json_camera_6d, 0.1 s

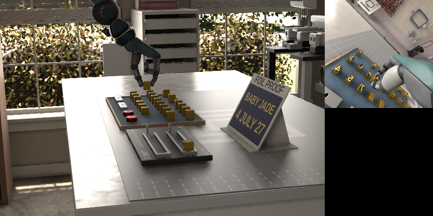R -45 -76 1582, 2 98 22, 98 -6 18, 7, tips 15 31 124, 16 61 125, 6 45 63. Base. Camera 348, -2 -98 -22
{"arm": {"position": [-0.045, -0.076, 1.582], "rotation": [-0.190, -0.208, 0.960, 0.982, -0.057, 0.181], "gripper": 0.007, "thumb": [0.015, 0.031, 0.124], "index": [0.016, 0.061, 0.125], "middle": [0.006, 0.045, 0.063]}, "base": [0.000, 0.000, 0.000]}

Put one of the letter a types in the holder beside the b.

{"arm": {"position": [-0.045, -0.076, 1.581], "rotation": [-0.190, -0.210, 0.959, 0.982, -0.058, 0.182], "gripper": 0.000, "thumb": [0.016, 0.043, 0.120], "index": [0.017, 0.050, 0.121], "middle": [0.006, 0.045, 0.063]}, "base": [-0.045, 0.000, 0.000]}
